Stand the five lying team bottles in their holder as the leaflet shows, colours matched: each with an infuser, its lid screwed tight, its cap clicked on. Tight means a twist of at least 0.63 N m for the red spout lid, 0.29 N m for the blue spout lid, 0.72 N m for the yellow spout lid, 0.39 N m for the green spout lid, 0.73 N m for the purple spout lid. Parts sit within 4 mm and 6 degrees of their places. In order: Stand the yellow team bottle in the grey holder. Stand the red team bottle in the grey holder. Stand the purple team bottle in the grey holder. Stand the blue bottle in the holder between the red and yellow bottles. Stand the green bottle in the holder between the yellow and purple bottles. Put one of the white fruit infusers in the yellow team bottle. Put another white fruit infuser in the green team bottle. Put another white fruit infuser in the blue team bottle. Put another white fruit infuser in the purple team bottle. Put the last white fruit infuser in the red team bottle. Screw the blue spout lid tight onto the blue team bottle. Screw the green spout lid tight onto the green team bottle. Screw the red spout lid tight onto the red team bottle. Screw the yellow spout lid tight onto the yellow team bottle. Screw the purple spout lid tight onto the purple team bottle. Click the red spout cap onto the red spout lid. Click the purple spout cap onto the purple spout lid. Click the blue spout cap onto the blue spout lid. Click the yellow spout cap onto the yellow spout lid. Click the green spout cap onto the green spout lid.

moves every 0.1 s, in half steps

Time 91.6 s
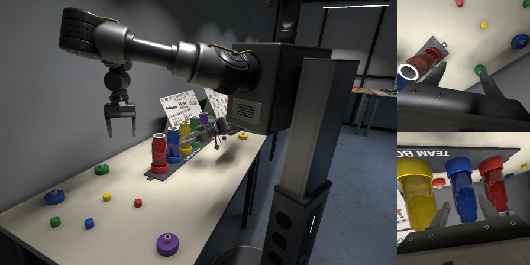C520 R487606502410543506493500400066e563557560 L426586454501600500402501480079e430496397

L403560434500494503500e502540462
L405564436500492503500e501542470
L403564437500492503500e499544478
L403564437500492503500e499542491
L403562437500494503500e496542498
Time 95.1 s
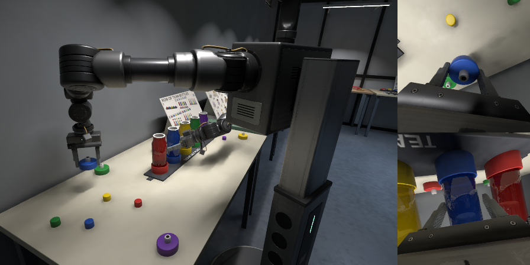C520 R470614503410542507492500400084e563564555 L401608442499600500406500465062e429515393

L595436582499498498500e493462532
L595436582e493448549
L595436582500498497500e495442558
L596438579499496498500e497442564
L597440580e499442574
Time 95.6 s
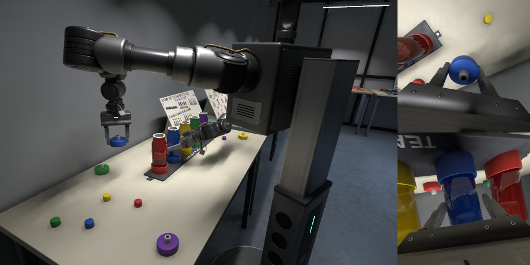C520 R470614503410542507492500400084e563564555 L424592462499600500407499463062e428503405

L597450580499498498500e504444588
L599460584e509444595
L601470585499498498500e513456604
L602478587499498498500e519468612
L606488589500498497500e525480617
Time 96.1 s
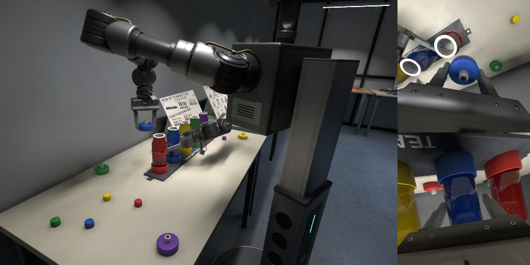C520 R470614503410542507492500400084e563564555 L448583482499600500408499462062e430491429

L606496589500498497500
L606502589500498500500
L598506582500498500500
L571518558
L535526529
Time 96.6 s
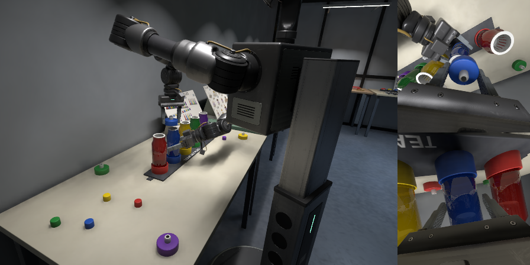C520 R470614503410542507492500400084e563564555 L473584502499600499408499460062e440491457

L510520507
L500510500
hold
hold
hold
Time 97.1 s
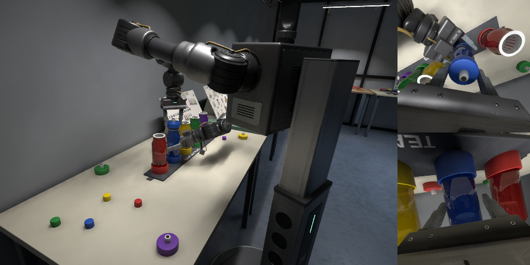C520 R470614503410542507492500400084e563564555 L474587503500600500408500460062e440493459

hold
L499502498e500496500
L497508500
L500516500
R501500502500500500464 L500524500500498500500
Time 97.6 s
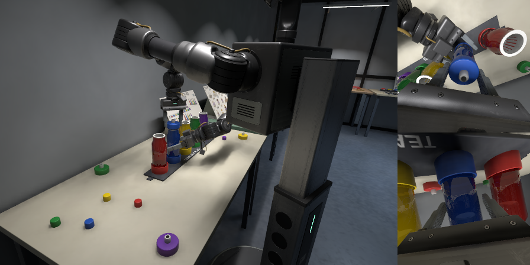C520 R470614503410542507492500400084e563563555 L474588503500600500408500460062e440494459

R500500500 L500528500
R500500500 L500528500502506499507
L500518500502538499500
L500510500500574500500e503496505
L500510500500604500500e506490505
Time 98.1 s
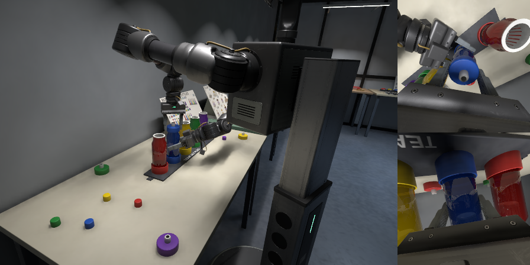C520 R470614503410542507492500400066e563564555 L474592503500600500402500482063e440496460

L500510500500620500500e506490505
L502510499500628500500e503494505
L502508499500632500500e503494505
L502508499500630500500e507490507
L502508499500630500500e506490505
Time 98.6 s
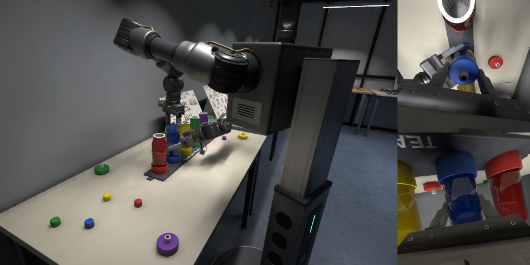C520 R470614503410542507492500400066e563564555 L474592503500600500437500578063e441492461

L502508499500632500500e507488507
L500508500500630500490
L500508500500628500500
L500508500500628500500
L499508498502630499500e505492504
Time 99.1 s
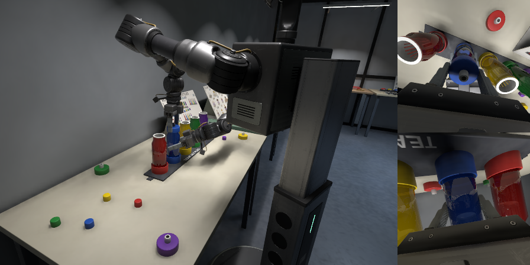C520 R470614503410542507492500400066e563564555 L474592503500600500542500591062e443490462

L499506498502632499500e508486504
L500506500500630500500
L500506500500630500500
L500506500500630500500e496508498
L499506498500630497500
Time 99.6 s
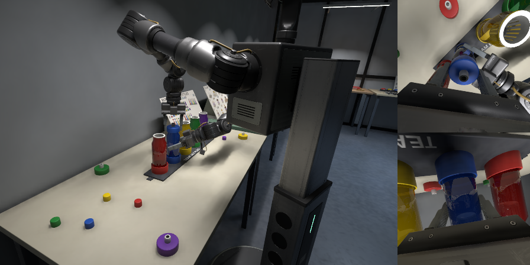C520 R470614503410542507492500400066e563564555 L474593503499600500600501502062e444487463

L500506500499630498500
L500506500500630500500
L500504500500630500500e497506500
L500504500499630498500
L498504501499630498500
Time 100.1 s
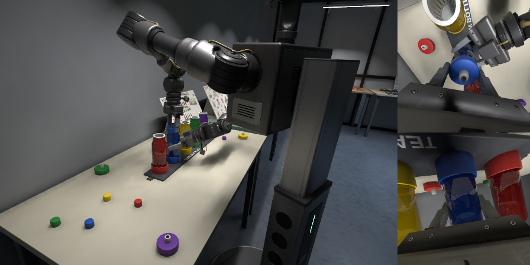C520 R470614503410542507492500400066e563564555 L474593503499600500546500411062e444487463

L500504500499630498500
L500504500500630500500
L500504500500626500500
L500504500500598500500
L500502500500564500500e506492505
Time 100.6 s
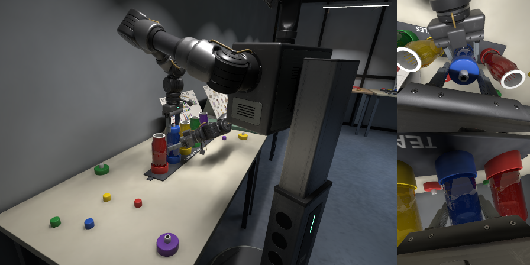C520 R470614503410542507492500400066e563564555 L474593503500600501448500415062e445486463

L503504500500546500500e524468517
L503504500500538500500e564428541
L503502500498528501500e579418549
hold
Le522484514
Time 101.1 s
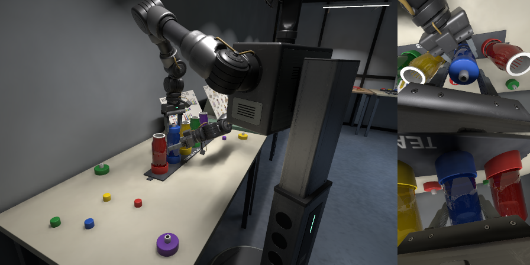C520 R470614503409542507492500400066e563564555 L474593503499600500426500432062e456473470

hold
hold
L500502500500500500510
L500500500500498500500
L501498502500492500500e488510494
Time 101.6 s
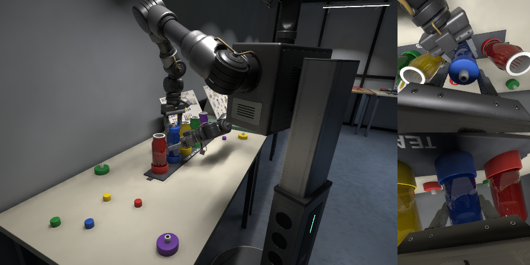C520 R470614503410542507492500400066e563564555 L474593503500600500426500432063e457472470

L502498499500466500500e464532481
L500500497500434500500e443556469
L499500498500408500500e437576464
L497500500500394500500e449572470
L497500500498388501500
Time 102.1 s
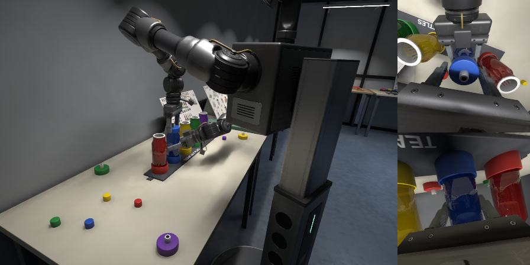C520 R470614503410542507492500400066e563564555 L474593503500600500476500403072e445485463

L500500500498388501500
L503500500500388500500
L503500500500388500500e495510496
L500500497500388500500
L502500499501386502500
